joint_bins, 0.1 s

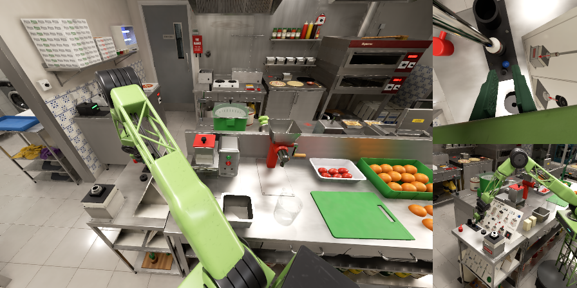R joints 6 54 100 -50 18 91, 940 -145 70, 22 -26 -94, -77 -64 0, 24. Torso joints 816. Camera 0 131 871, 55 -58 -60, -73 -69 0

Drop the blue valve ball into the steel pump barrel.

128 129 128 126 127 130 60 128
